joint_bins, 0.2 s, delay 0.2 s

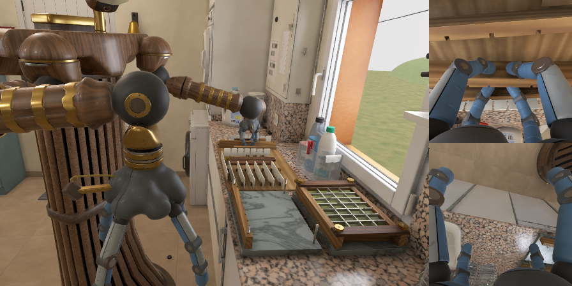R joints 74 95 -82 106 97 -96 -57, 616 -468 323, 0 0 -100, 0 100 0, 195, tips 0 -110 179, 109 0 179, 0 109 179, -109 0 179. L joints 20 77 98 91 -77 -70 -40, 326 874 57, -10 18 -98, -30 -94 -15, 39, tips 0 28 178, 26 1 179, -1 -31 179, -32 -1 179. Torso joints 432. Base. Camera 895 -788 697, -41 84 -35, 89 45 4

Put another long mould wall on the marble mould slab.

128 128 128 128 128 128 128 255 128 128 128 128 128 128 128 128 128 128 128 128 128 129 127 129 127 127 128 20 128 128 127 129 128 128 128 128 128 127 128 128 128 128 128 128
